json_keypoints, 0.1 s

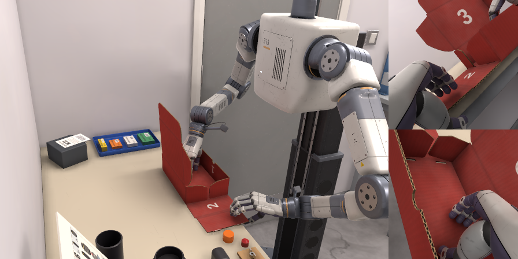R 321 -158 17, 1 0 -100, 71 70 1, 49, tips 15 14 124, 21 78 125, 3 78 125, -13 78 121, -28 80 109. L 259 118 3, 59 -34 -73, -64 37 -68, 46, tips 15 -16 124, 21 -77 125, 4 -78 125, -12 -79 122, -28 -80 109. Base. Camera 754 904 710, -34 -84 -41, -93 36 4
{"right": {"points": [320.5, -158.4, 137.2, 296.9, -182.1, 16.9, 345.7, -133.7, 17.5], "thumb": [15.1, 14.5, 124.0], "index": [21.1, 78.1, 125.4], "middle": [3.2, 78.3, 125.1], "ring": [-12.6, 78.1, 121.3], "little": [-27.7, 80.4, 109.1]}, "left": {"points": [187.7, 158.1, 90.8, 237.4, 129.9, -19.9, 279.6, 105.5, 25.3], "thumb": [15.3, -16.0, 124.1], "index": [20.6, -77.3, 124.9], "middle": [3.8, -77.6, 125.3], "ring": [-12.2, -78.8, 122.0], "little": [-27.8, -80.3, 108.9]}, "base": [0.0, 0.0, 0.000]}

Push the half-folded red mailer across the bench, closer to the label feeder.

{"right": {"points": [318.9, -159.9, 123.4, 299.3, -179.5, 3.6, 337.3, -142.0, 3.2], "thumb": [18.0, 22.7, 123.4], "index": [20.9, 72.2, 125.2], "middle": [4.1, 78.3, 126.1], "little": [-27.6, 80.3, 109.1]}, "left": {"points": [207.7, 155.4, 108.0, 255.3, 127.0, -3.6, 298.1, 101.4, 41.3], "thumb": [15.4, -15.4, 124.2], "index": [20.6, -77.7, 124.9], "middle": [3.9, -77.4, 124.9], "ring": [-12.2, -78.6, 121.9], "little": [-27.7, -81.0, 108.9]}, "base": [0.0, 0.1, 0.000]}
